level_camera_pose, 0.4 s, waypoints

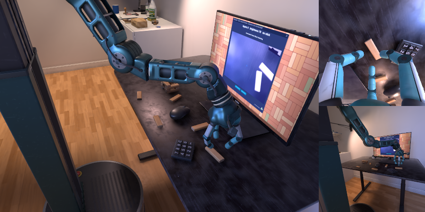R 202 481 515, 0 100 1, -86 0 51, 46, tips 0 -32 152, 27 16 152, -27 15 152. Base. Camera 1282, 0 55 84, 100 0 0
R551620379500600501414500551046t500500500i500500500m500500500 B500500500

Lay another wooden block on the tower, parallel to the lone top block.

R551628379500600500414500551053t500497500i503502500m497502500
